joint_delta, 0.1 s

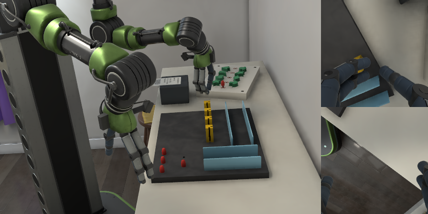R joints -8 58 17 6 -115 9, 665 -124 174, 0 0 -100, 100 0 0, 126, tips 0 -75 146, 12 74 147, -12 74 147. L joints 18 -7 106 -41 -94 -98, 390 399 104, 1 2 -100, -25 97 2, 14, tips 0 16 145, 12 -15 147, -12 -15 146. Torso joints 744. Base. Camera 1334 -499 656, -73 53 -42, 63 77 -11

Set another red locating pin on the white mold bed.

R500501498500501500500 L369525471501431582501t500500500i500500500m500500500 B500500500
